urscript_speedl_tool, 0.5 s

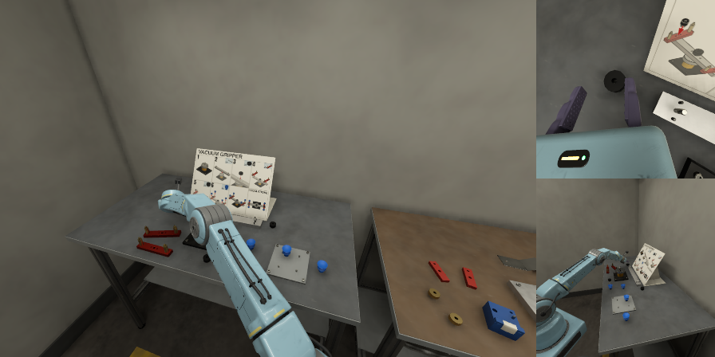R -425 594 815, -26 56 78, 95 -1 32, 59. Base. Camera 663, 0 50 87, 100 0 0

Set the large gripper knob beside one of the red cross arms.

speedl(in_tool([-0.015, 0.002, 0.025, 0.00, 0.00, 0.00]), a=5)
rq_move(44)
set_base([0.000, 0.000, 0.000])
